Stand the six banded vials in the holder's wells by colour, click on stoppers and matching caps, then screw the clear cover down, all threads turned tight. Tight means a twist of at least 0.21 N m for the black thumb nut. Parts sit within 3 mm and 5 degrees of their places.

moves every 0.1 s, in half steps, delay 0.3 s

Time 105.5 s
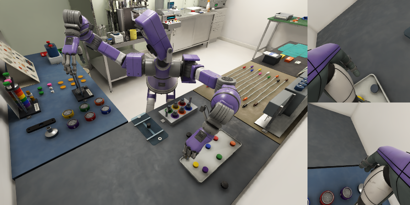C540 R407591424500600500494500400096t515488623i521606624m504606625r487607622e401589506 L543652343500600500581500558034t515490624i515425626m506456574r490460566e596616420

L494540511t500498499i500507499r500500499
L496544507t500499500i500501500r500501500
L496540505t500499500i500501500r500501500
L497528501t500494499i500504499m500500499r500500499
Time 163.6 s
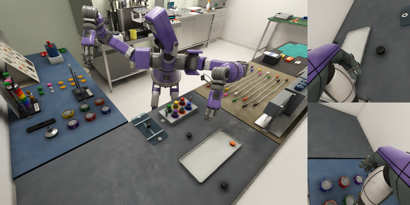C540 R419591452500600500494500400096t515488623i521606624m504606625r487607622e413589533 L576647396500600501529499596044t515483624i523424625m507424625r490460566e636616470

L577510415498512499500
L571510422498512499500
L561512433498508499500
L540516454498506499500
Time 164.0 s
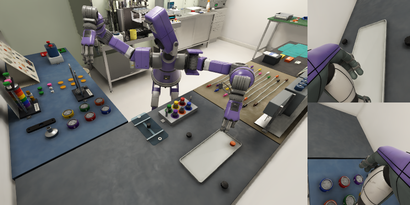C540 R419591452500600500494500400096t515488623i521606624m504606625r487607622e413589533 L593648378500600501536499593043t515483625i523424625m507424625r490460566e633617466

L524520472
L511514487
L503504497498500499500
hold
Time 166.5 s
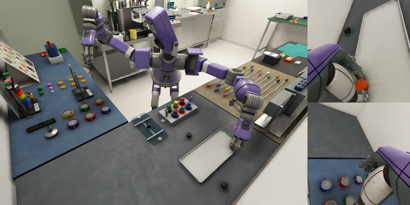C540 R419591452500600500494500400096t515488623i521606624m504606625r487607622e413589533 L602663365500600500541500591020t515471624i523435625m507436625r490460566e626624459

L456458539500496500500t501485496i499508498m500508498r500500497
L435464559500494500500t501486496r500500497
L420472573500494500500m500508497r500500497
L412476579502494501500r500500497e520480523
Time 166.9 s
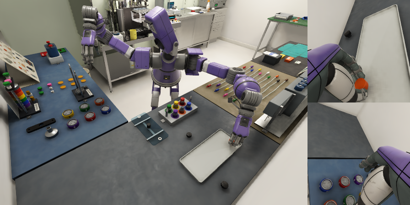C540 R419591451500600500494500400096t515488623i521606624m504606625r487607622e413589533 L599659368500600500540500592017t516468624i524435625m506436625r490460563e627623460

L410480579502492501500e512478514
L408478580502492501500m500507497r500499498e502478507
L407478582502492501500e494480498
L409478583502494501500e486476491
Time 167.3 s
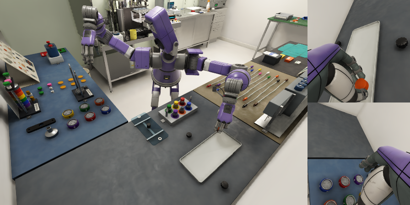C540 R419591452500600500494500400096t515488623i521606624m504606625r487607622e413589533 L582652383500600499536500593017t516469624i524436625m506437625r490460559e633619466

L412480581502494501500r500499499e480476485
L412480579502492501500e469472478
L416480572500492500500e464470474
L425488566500494500500r499499499e460468475
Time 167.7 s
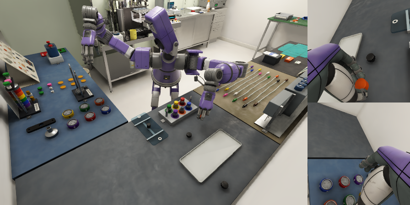C540 R419591452500600500494500400096t515488623i521606624m504606625r487607622e413589533 L563648401500600500531500595017t516469624i524436625m506437625r490459557e632615466

L445500548
L468510530502498501500
L485510514
hold
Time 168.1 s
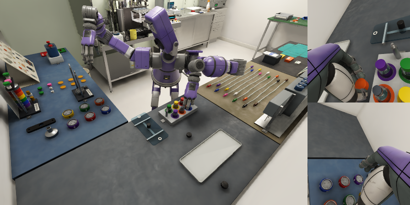C540 R419591452500600500494500400096t515488623i521606624m504606625r487607622e413589533 L546645416501600499526501597017t516469624i524436625m506437625r490457556e626608461

hold
hold
L504508501
L506516502
L506520502502502501500
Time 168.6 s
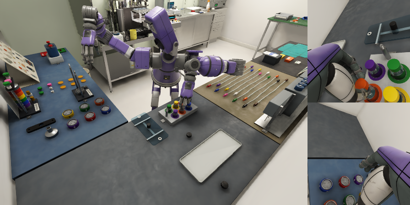C540 R419591452500600500494500400096t515488623i521606624m504606625r487607622e413589533 L543646418500600500525500597017t516469624i524436625m506437625r489457556e623608459

L502516501
L500510500
hold
hold
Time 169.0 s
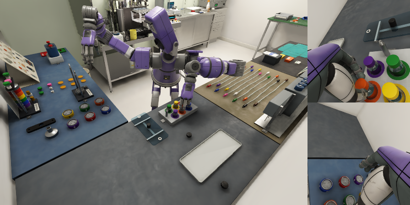C540 R419591452500600500494500400096t515488623i521606624m504606625r487607622e413589533 L544649419500600501526499597017t516469624i524436625m506437625r489457556e624609460

Lt500489497i499506498m500505498
L501500498500498500500t500496499i500502499m500502499
Lt500501500i500499500m500499500
Lt500501500i500499500m500499500
Lt500501500i500498500m500498500
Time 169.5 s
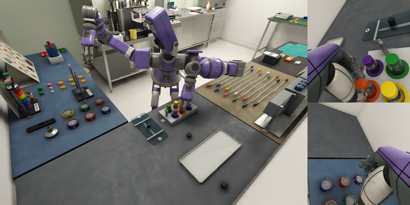C540 R419591452500600500494500400096t515488623i521606624m504606625r487607622e413589533 L544650419500600501526499597017t515469624i524436625m506437625r489457556e624610460

L500498500500502500500t500502500i500497500m500498500
L500488500t500503500i500496500m500496500
L500478500t500503500i500498500m500497500r500500501
L497478495t500503500r500501505
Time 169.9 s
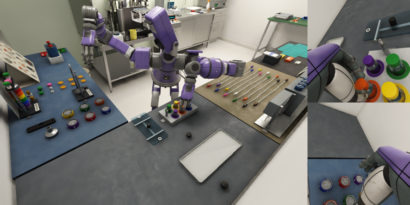C540 R419591452500600500494500400096t515488623i521606624m504606625r487607622e413589533 L544650418500600501525499597021t515471624i524434625m506435625r489457556e624610460

L496484486
L495492477r500501505
L494498471r501501505
L495506475r501501504
